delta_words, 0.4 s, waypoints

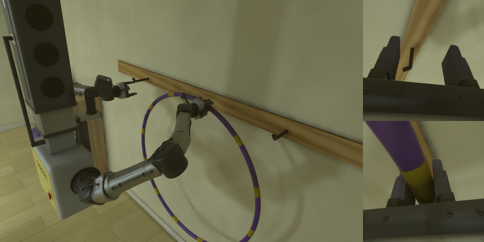R 158 459 1154, 73 0 68, 18 -96 -19, 27. L -285 490 1467, 74 0 68, 15 97 -17, 62. Base. Camera 1989, 2 43 90, 100 -4 0

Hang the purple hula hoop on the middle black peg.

R up 1 tipaway 1 tipleft 1 close 27 L near 1 tipnear 1 B503371496
